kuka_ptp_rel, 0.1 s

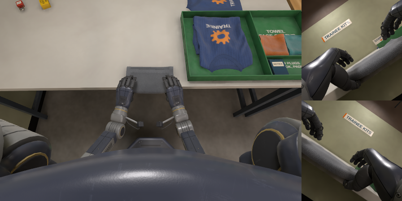R joints 16 -22 -20 73 -18 42 8, 429 -75 16, 81 21 -54, 52 14 84, 58, tips 15 11 124, 21 84 126, 4 85 125, -12 82 121, -27 83 109. L joints -20 -20 -2 74 13 42 -11, 428 87 17, 82 -19 -54, -52 12 -84, 59, tips 15 -10 124, 21 -84 126, 4 -84 125, -12 -82 122, -28 -82 109. Torso joints 649. Base. Head 0 69. Camera 87 0 684, 36 0 -93, 0 -100 0

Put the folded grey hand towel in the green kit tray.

R: PTP_REL {A1 -0.20, A2 -0.33, A3 0.13, A4 0.86, A5 -0.14, A6 -0.52, A7 0.16}
R: GRIP(47.9)
R: SET_thumb({thumb_x 0.0, thumb_y 9.4, thumb_z -1.0})
R: SET_index({index_x 0.0, index_y -6.2, index_z -1.0})
R: SET_middle({middle_x 0.0, middle_y -2.9, middle_z -1.0})
R: SET_ring({ring_x 0.0, ring_y -1.7, ring_z 0.0})
R: SET_little({little_x 0.1, little_y -1.3, little_z 0.2})
L: PTP_REL {A1 0.02, A2 -0.38, A3 0.08, A4 0.90, A5 -0.01, A6 -0.53, A7 -0.05}
L: GRIP(51.7)
L: SET_thumb({thumb_x 0.0, thumb_y -7.2, thumb_z -0.3})
L: SET_index({index_x 0.0, index_y 4.7, index_z 0.0})
L: SET_middle({middle_x 0.0, middle_y 1.8, middle_z 0.0})
L: SET_ring({ring_x 0.0, ring_y 2.5, ring_z 0.0})
L: SET_little({little_x 0.0, little_y 2.4, little_z 0.0})
